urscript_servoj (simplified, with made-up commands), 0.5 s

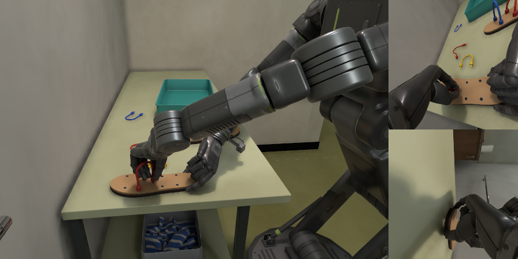R joints 38 15 -68 80 16 -28 -35, 527 63 12, 77 0 -64, 0 100 0, 37, tips 15 13 124, 15 84 126, 6 46 63, -10 43 56, -22 42 51. L joints 80 14 -121 42 -21 34 106, 621 72 48, 6 -11 -99, -45 89 -12, 3, tips 15 -36 124, 22 -52 126, 4 -56 126, -13 -48 122, -28 -51 110. Torso joints 380. Base. Camera 607 661 454, -15 -89 -42, -99 16 1
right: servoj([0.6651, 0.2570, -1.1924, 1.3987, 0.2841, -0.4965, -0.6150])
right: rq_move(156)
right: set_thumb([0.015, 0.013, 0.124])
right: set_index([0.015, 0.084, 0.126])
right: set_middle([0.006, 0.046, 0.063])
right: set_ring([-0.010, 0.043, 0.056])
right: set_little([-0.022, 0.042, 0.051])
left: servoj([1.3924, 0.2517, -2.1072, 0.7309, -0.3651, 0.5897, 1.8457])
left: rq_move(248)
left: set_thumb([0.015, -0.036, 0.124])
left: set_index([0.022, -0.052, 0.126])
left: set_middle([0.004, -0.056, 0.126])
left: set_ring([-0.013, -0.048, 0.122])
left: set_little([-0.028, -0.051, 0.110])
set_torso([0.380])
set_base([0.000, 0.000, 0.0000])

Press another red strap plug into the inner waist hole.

right: servoj([0.6634, 0.2565, -1.1904, 1.4015, 0.2797, -0.5019, -0.6136])
right: rq_move(196)
right: set_thumb([0.016, 0.032, 0.121])
right: set_index([0.017, 0.064, 0.124])
right: set_middle([0.007, 0.046, 0.062])
right: set_ring([-0.010, 0.043, 0.055])
right: set_little([-0.021, 0.042, 0.051])
left: servoj([1.4528, 0.2851, -2.1731, 0.9041, -0.3781, 0.4386, 1.9562])
left: rq_move(255)
left: set_thumb([0.016, -0.046, 0.122])
left: set_index([0.021, -0.045, 0.124])
left: set_middle([0.005, -0.052, 0.125])
left: set_little([-0.028, -0.049, 0.109])
set_base([0.000, 0.000, 0.0001])
